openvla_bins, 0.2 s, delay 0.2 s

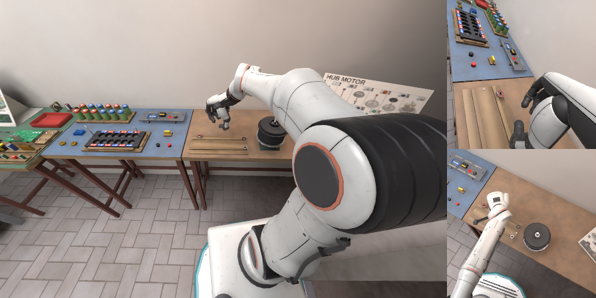R -28 -116 726, -1 66 75, -64 -58 51, 18, tips 24 39 155, 25 94 157, 9 62 105, -14 57 94, -30 55 84. Base. Head -9 49. Camera 1415, 0 -66 -75

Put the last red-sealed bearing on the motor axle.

104 130 140 113 123 125 34 128 128 128 128 128 128 128 128 128 128 128 128 128 128 128 128 128 128 128 128
